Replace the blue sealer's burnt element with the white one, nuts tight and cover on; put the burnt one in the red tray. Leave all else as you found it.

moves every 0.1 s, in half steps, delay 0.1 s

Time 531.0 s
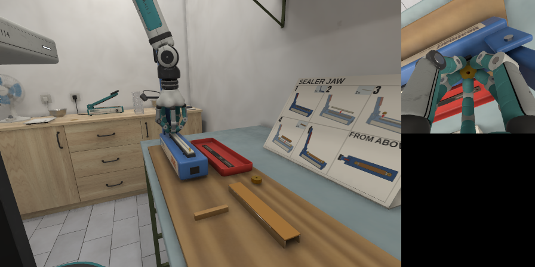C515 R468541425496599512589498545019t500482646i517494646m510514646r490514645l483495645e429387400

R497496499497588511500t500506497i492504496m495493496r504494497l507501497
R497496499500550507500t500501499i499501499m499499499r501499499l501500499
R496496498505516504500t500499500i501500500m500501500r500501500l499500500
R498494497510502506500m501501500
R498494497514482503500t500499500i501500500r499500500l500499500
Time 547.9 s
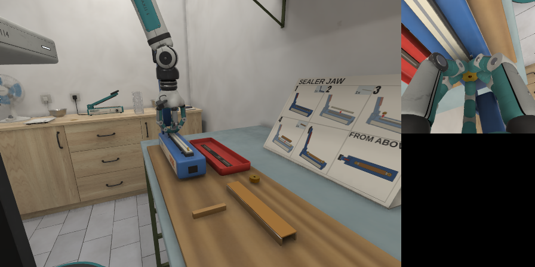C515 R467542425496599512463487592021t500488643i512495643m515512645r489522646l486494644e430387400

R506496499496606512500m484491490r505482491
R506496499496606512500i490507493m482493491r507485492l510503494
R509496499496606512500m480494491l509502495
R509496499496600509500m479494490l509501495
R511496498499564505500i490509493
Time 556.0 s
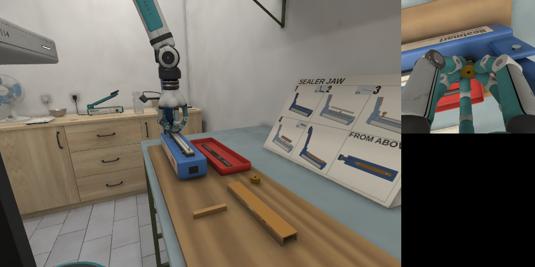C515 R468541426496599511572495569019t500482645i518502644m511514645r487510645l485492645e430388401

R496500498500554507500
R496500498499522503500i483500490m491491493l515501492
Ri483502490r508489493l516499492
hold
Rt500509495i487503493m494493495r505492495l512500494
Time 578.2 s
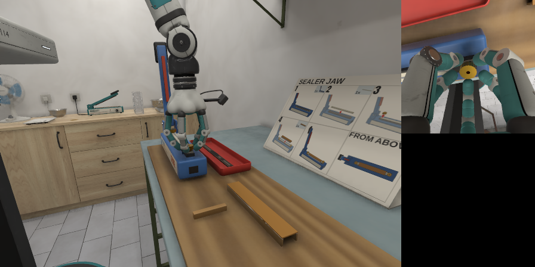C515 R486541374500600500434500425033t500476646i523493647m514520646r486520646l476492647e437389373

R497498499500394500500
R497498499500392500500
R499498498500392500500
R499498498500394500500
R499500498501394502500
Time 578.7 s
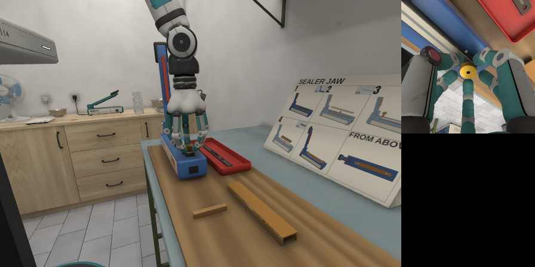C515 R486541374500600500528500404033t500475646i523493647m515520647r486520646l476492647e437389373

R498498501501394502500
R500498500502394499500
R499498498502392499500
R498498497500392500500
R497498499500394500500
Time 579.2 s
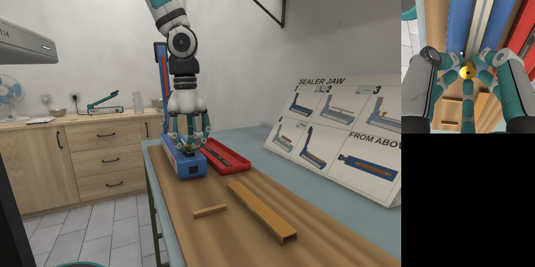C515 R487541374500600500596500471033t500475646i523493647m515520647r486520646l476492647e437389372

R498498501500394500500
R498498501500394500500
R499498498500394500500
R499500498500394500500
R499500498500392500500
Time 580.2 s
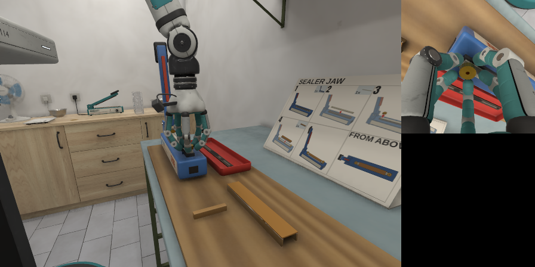C515 R486541374500600500489500599033t500475646i523493647m515520647r486520646l476492647e437389373

R499498498500394500500
R497498499499392498500i499500500m500499500l501500500
R497498499500392500500t500503501i496501500m498497500r502497500l504501500
R497498499500394500500t500504501i495501500m497496500r503496500l505502500
R499500498500422500500t500504500i495501500m497496500l505502500
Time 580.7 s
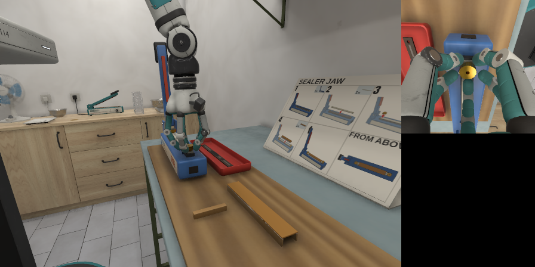C515 R486541374500600500411500545031t500477647i522493647m514519647r486519647l478493647e437389373

R499500498500464500500t500505500i495501500m497496500r503496500l505502500
Rt500503498i497501498m498497498r502497498l504501498
Rt500506497i493503496m496494496r504494496l508503495
R497500499502500499500t500508495i488504493m493491493r507490493l512504492
Rt500508496m493491494l512504493
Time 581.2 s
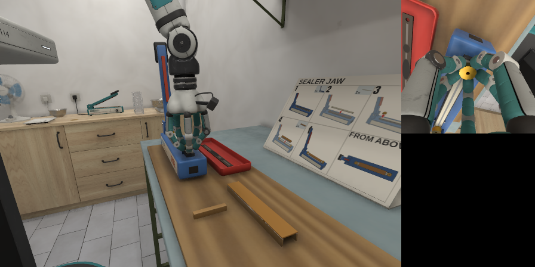C515 R487541374500600500402500521021t500482646i518494646m511515646r489515646l482494646e437389373

hold
hold
R497496499500528500500l511505494
R497496499500570500500
R497496499500598500500
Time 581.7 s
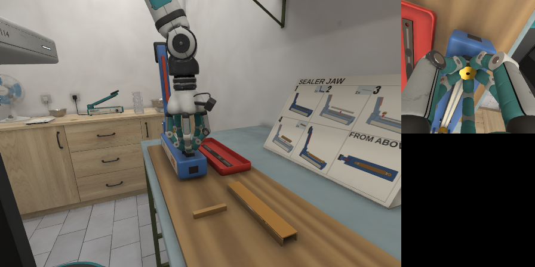C515 R486541374500600500406500535020t500482645i517494646m510514645r490515645l483494646e437389372

R497496499500606500500t500508496i488504493m493491494r506490494l512504493
R499498498500606500500t500509496i487505493m493490494r507489494l513504493
R499496498500606500500
R497496499500608500500
R498498501500608500500
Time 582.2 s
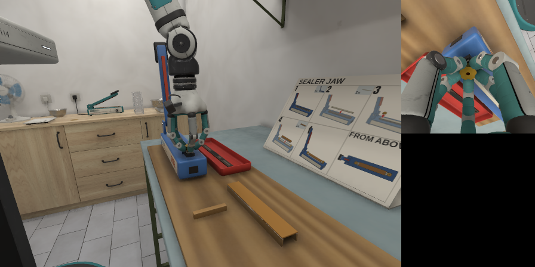C515 R486541374500600500476500597019t500483646i517494646m511514645r490515646l483495646e437389373

R499498498500606500500
R499496498500606500500
R499496498500608500500
R499498498500608500500
R497496499500606500500
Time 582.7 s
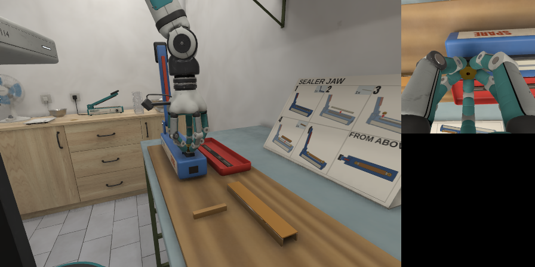C515 R486541374500600499569501573019t500483646i517494646m511514645r490515646l483495646e437389373

R497496499500606500500r506488492
R499498498502608499500
R499496498502608499500
R497496499500606500500
R497496499500606500500
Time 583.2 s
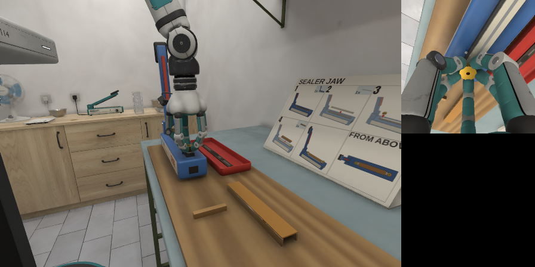C515 R487541374500600500598500482019t500482646i517494646m511514645r490515645l483495646e437390372

R497496499500606500500
R499496498500608500500
R499496498500608500500
R497496499500606500500
R497496499500606500500
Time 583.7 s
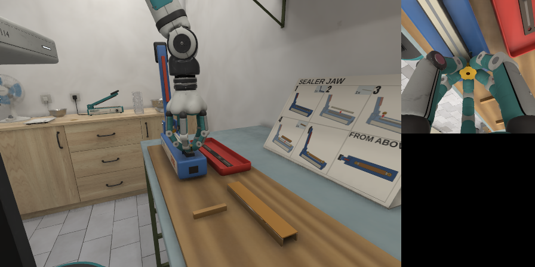C515 R487541374500600500539500408019t500482646i517494646m511514645r490515645l483494646e437390372

R497496499500606500500t500509495i487505492m492491493r505488493
R497496499500608500500
R497496499500608500500
R497496499500606500500
R497496499500606500500
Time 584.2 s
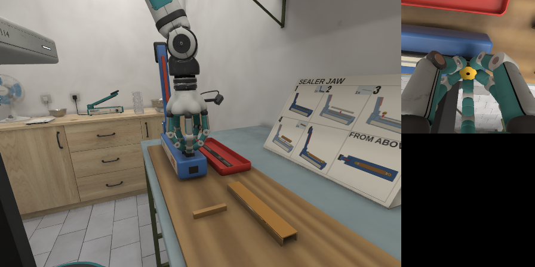C515 R487541374500600501444500417019t500483646i517495646m510514645r489514645l483494646e437390372

R497496499500606500500
R497496499500594500500t500506497i491503495m495494496r504493496l508503496
R497496499500554500500t500501499i498501499m499498499r501498499l502501499
R497494499498518501500t500499500i501500500m500501500r500501500l499500500
Rm500501500
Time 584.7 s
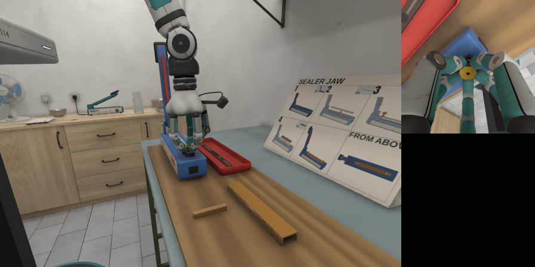C515 R487541374500600501403500475020t500482646i517494646m510515645r489515645l482494646e437389372

Ri501500500m500501500r499501500
Rt500500499m501501500l499500500
Rt500497500i503499500m502503500r497503500l497499500
Rt500496499i503499499l496499499
Rm501502500r499502500l497499500
Rt500498500i502499500m501501500r499501500
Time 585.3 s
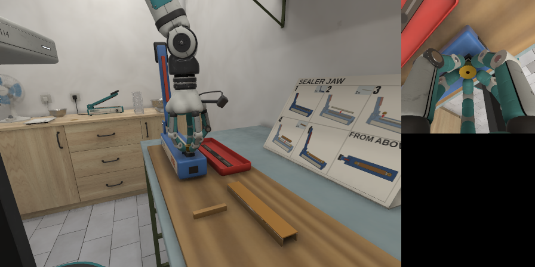C515 R486541374500600500403500476028t500478646i521493646m512518645r487518646l479493646e437389373

R500498500502488499500t500498501i502499501m502501501r499501501l498500501
R500498500502448499500m502502501r499502501
R499498498500410500500l499500500
R497498499500396500500
R497500499500394500500i501500500
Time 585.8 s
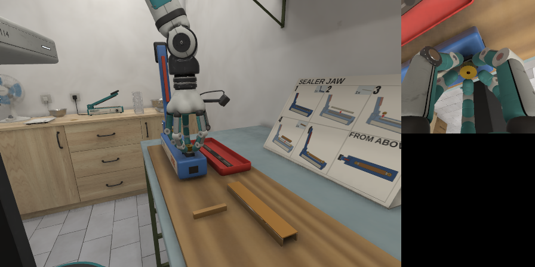C515 R487541374500600500418500443033t500475646i523492646m514520646r486520646l477493647e437389372

R499500498500394500500
R499498498500392500500
R497498499502392499500
R497498499502394499500
R499498498500394500500
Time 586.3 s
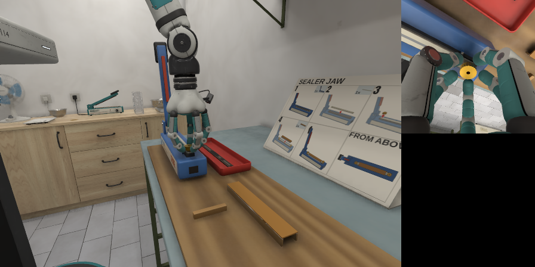C515 R486541374500600500502500400033t500475646i524492646m514520646r486520646l476493646e437389373

R499498498500394500500
R499498498500394500500
R499498498500394500500
R497498499500392500500
R497498499500392500500
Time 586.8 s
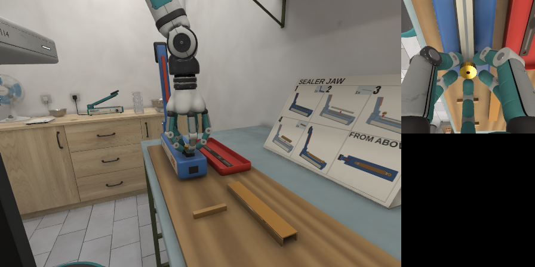C515 R487541374500600500585500447033t500475646i524492646m514520646r486520646l476493646e437389373

R499498498500394500500
R500498500500394500500
R497498499500394500500
R497498499500394500500
R499498498500394500500
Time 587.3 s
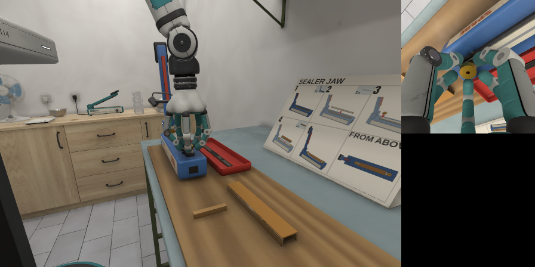C515 R486541374500600500591500542033t500475646i524492646m514520646r486520646l476493646e437389373

R499498498500392500500
R497500499500392500500
R497500499500394500500
R497498499500394500500
R499498498500394500500
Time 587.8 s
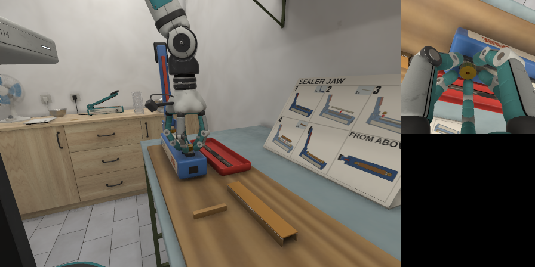C515 R486541374500600500515500599033t500475646i524492646m514520646r486520646l476493646e437389373

R499498498500394500500
R499498498500392500500
R498498501500392500500t500501500i499500500m500499500r500499500l501500500
R498498501500394500500t500504500i496501500m497496500r503496500l504501500
R499498498502396499500
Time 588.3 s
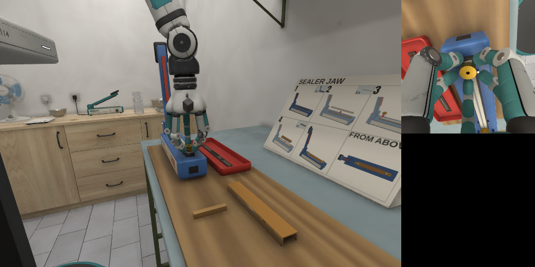C515 R486541374500600500425500566033t500475646i524492646m514520646r486520646l477493646e437389373

R499500498502428499500t500504500i496501500m497496500r503496500l504501500
Rt500504500i496502500m497496500r503496500l504501500
R497500499t500501500i499500500m500499500r500499500l501500500
R497500499500500500500t500503498i495502497m497495497r503495497l505502497
Rt500507496i490503494m493491494r507491494l510503494
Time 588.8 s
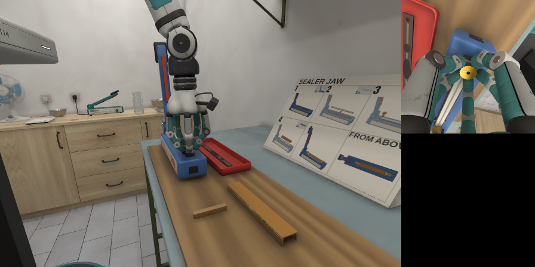C515 R487541374500600500402500521022t500481647i519494647m511516647r489515647l481494647e437389373

Rt500510495i486505492m491488492r509488492l514505492
R499498498500504500500
R499496498500536500500t500505497i492503496m495493495r505493495l508503496
R499496498500576500500t500505498m495493496r505493496
R499498498500600500500i492504496l508502496
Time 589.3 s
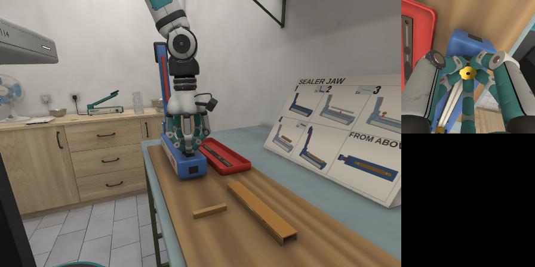C515 R486542374500600500405500531019t500482645i517494645m510514646r490514646l483495645e437390373

R499498498500606500500t500507497i491504495m494491495r506491495l510503495
R499498498500608500500t500508496i489505494m492490493r507489493l512503494
R497498499500608500500i488505493m492489492
R497498499500606500500
R497496499500606500500m492489493
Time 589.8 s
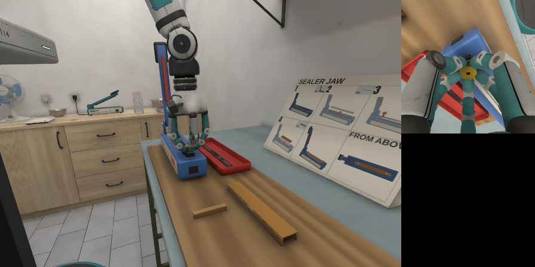C515 R487542374500600500471500596019t500482646i517494645m510514646r490514646l483494645e437390373

R497496499500608500500
R497498499500608500500
R497498499500606500500
R497496499500606500500
R497496499500608500500
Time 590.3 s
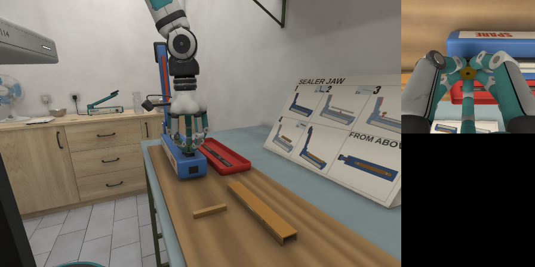C515 R487542374500600500564500577019t500482646i517494645m510514646r490514646l483494645e437390373

R497496499500608500500
R497496499500606500500
R497496499500606500500
R497496499502606499500
R497496499502608499500
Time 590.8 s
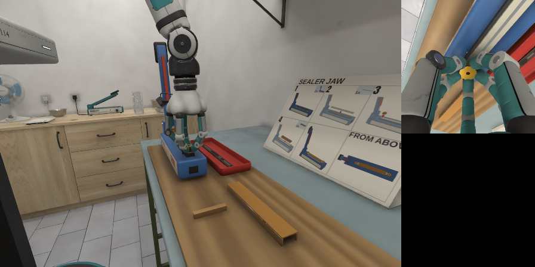C515 R487542374500600499600500498019t500482646i517494645m510514646r490514646l483494645e437390373

R497496499500608500500t500508495i489506494m493489493r507489493l512504493
R497496499500606500500
R497496499500606500500
R497496499502608499500
R500496500502608499500
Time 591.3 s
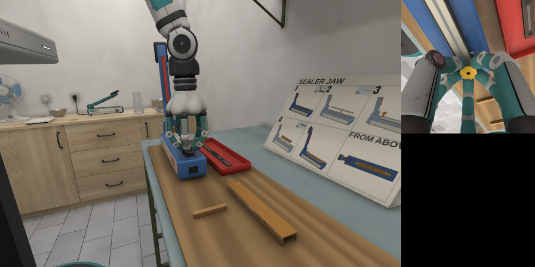C515 R486542374500600500545500411019t500482645i518494645m510514646r490514646l483494645e437390373

R500496500500606500500
R499496498500606500500
R499496498500606500500
R499496498500608500500
R499496498500608500500
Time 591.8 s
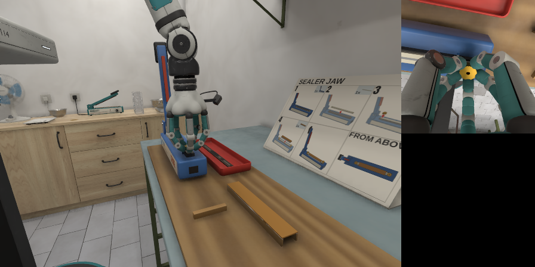C515 R486542374500600500450500414019t500482645i518494645m510514646r490514646l483494645e437390372

R499496498499606498500
R499496498499586498500t500505498i493503497m496494497r504494497l507502497
R499494498500546500500t500501500i499500500m500499500r501499500l501500500
R499494498500494500500t500499500i501500500m501500500r500501500l499500500
R499496498500442500500m500501499r500500499
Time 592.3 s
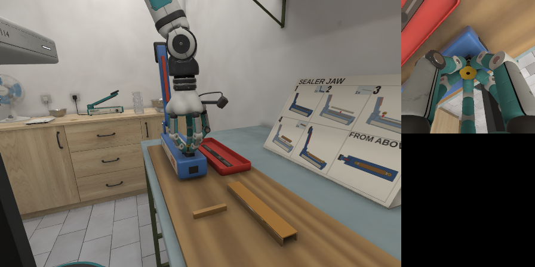C515 R486541374500600500403500475020t500481646i518494646m511515646r490515646l482494646e437390373

R497496499500408500500t500499499i501500499m500501499r500500499l500500499
R497498499500396500500m501501499r500501499l499500499
R497498499500396500500t500497500i503499500m502502500r499502500l497499500
R499500498500396500500i503499500l497499500
R499498498500396500500
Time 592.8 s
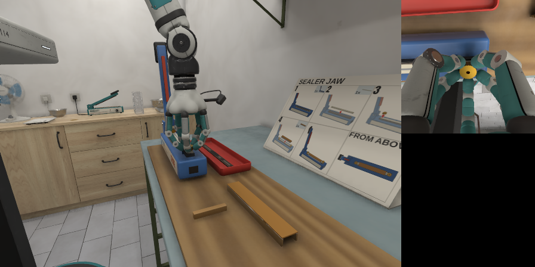C515 R486541374500600500447500415025t500479645i520494645m512517645r489516646l480494645e437389373

R497498499500396500500t500498500m502502500r498503500l498499500
R497498499500396500500t500498501i502499501m502502501l498499501
R497498499501396502500r498502500
R499498498501396502500m501502501
R499500498500396500500
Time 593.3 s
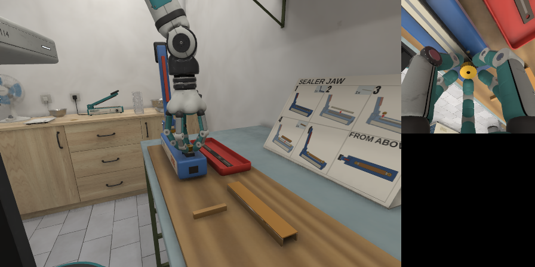C515 R486541374500600500540500408032t500476646i523493646m514519646r486519646l477492646e437389373

R499500498500394500500l499500500
R498498501500392500500
R500498500500390500500
R499498498500390500500
R497498499500392500500
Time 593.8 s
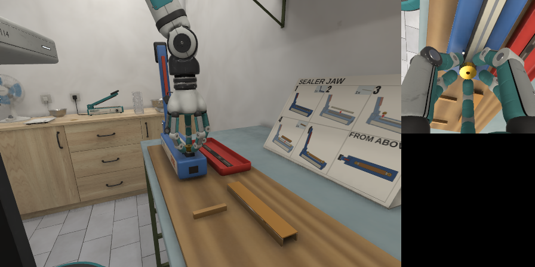C515 R487541374500600500599500484033t500475646i523492646m515520647r486520646l476492646e437390373

R497498499500394500500
R497498499500394500500
R499498498500396500500
R499498498500396500500
R499498498500396500500
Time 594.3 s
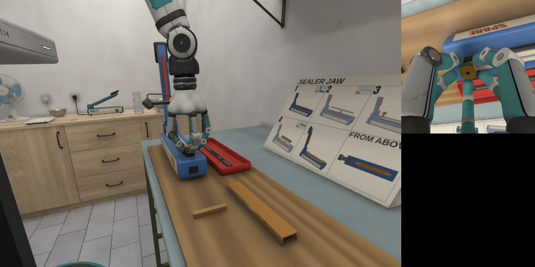C515 R486541374500600500568500573033t500475646i523492646m515520647r486520646l476492646e437389373

R497498499500396500500
R497498499500396500500
R499498498500396500500
R499498498500396500500
R497498499500396500500
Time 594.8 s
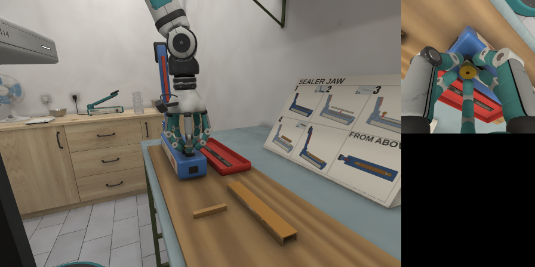C515 R486541374500600500478500598033t500475646i523492646m515520647r486520646l476492646e437389373

R497498499500398500500
R500498500500398500500
R499500498500412500500t500503500i498501500m498498500r501499500l502501500
R497502499500450500500t500505500i496501500m497496500r502497500l504502500
R497502499m497496500
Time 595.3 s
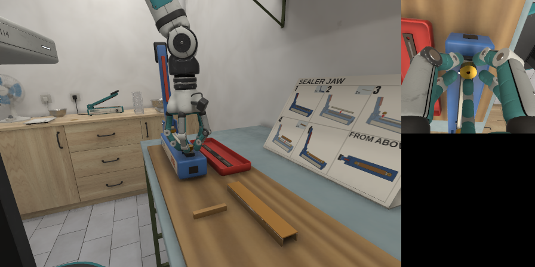C515 R487541374500600500409500542033t500476646i523493646m515520647r486520646l476492646e437389373

Rt500505500i496501500m497495500r502497500l505501500
Ri496501500m497496500r503497500l505501500
Rt500501500r503497500
Rt500503498i496501498m497496497r502497498l504501498
R497500499500516500500t500507496i491503495m494491494r505493495l509503495
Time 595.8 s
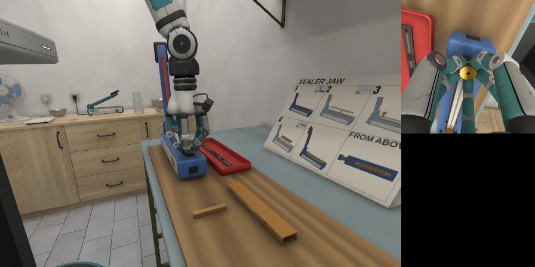C515 R487542374500600500407500536022t500481647i519494647m511515647r488516646l482494647e437390373

R499500498500556500500t500509495i489504493m493490493r506492494l510504493
R499498498500590500500l510503494
R499498498502602499500t500509495i489504493m492490492r506491494l511503493
R497496499502604499500t500510494i487504492m491488491r507489493l513503492
R497496499500606500500t500511494i485505491m490487490r507487492l515504491
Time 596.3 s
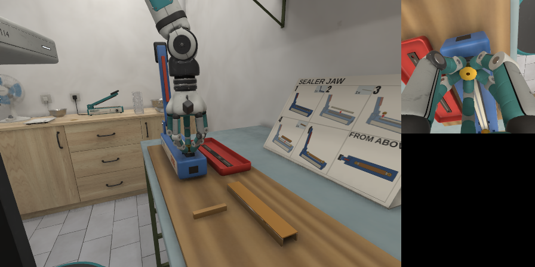C515 R487542374500600500432500574020t500482646i517494646m511514646r490515645l483495646e437390373

R499496498500606500500m490487491
R499496498500604500500i486504492
R499496498500604500500t500511494
R499496498500604500500
R499496498500604500500
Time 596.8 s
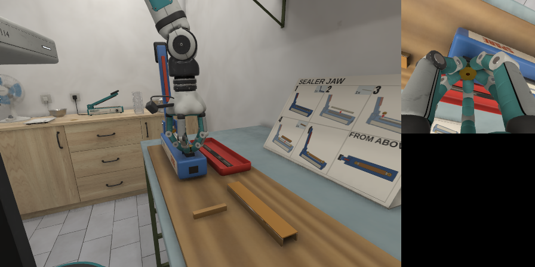C515 R486542374500600500532500595019t500482646i517495645m510514646r490515645l483494645e437390373

R499496498500604500500
R499496498500606500500
R497496499500606500500
R497496499500604500500
R497496499500604500500
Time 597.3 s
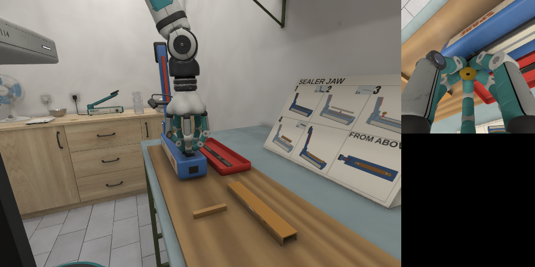C515 R487542374500600500596500527019t500482646i517495645m510514646r490515645l483494645e437390373

R497496499500604500500
R497496499500604500500
R497496499500606500500
R497496499500606500500t500508496i490502495m493491494r505491495l510503495
R499496498500604500500t500509496i489504494m490490493r505489494l512501494
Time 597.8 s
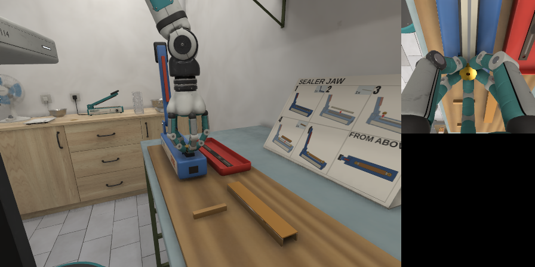C515 R486542374499600500577500436019t500482645i516493645m512513646r490515645l483496645e437390373

R499496498500604500500t500511494i488508492m486490491r505486492l516498492
R497496499499606498500i488510492m484492491r504485492l517496492
R497496499499594498500i489512493m483493491r503485492l517494492
R499496498502554499500i490513493m482493491r502484492l517493492
R499496498502518499500i491514493r501483492l515498492
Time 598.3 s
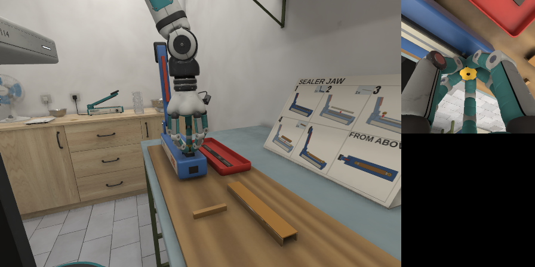C515 R487542374500600500494500400019t500483646i514490645m513512646r493517645l483495645e437390373

R497496499500504500500i491515493l515501492
hold
Rr501482491l515503492
R496496498500514500500
R496496498500554500500i491515492l515504492
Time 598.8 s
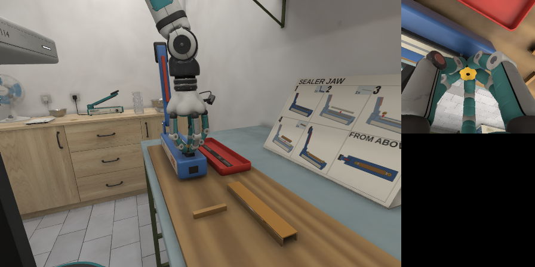C515 R487542374500600500487500401019t500483645i515491645m511514646r491516645l484492645e437390372

R497498499500576500500
R497498499500552500500i491516492r501481491
R497498499500520500500i489508492r505485491l516501491
hold
Ri488501493m484491490r507487491
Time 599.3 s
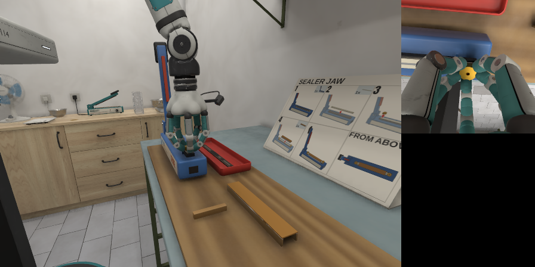C515 R487542374500600500450500413019t500483645i517500645m512513646r487513645l483495646e437390372

R497498499500514500500i487500494m483492490r507487492l517500491
R497498499500554500500
R497496499500578500500i487499494r508487492
R498498501500552500500i486501493m489489492r506487493l516501491
R499498498500518500500
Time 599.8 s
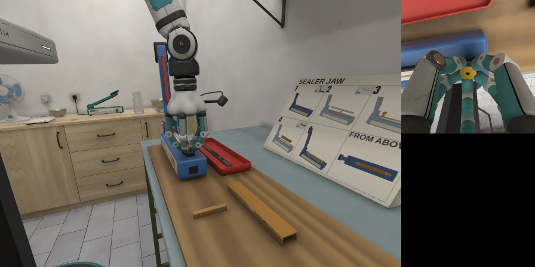C515 R486542374500600500425500434019t500482646i517496646m506516645r488512645l484494645e437390372

Ri484505491m495486493r506490494l513502493
hold
R499498498499512498500m496485492
R499498498499548498500
R501498497500568500500m497485492
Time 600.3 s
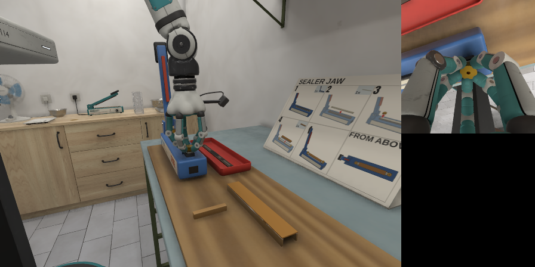C515 R486542374500600500419500442018t500482646i518494646m506516645r489512645l484495645e437390373

R501498497500546500500
Ri486510491m494486492r503488493l516497492
Ri487512491r502487493l516495492
hold
Rt500508496i491507494m495491495r502492496l510499495
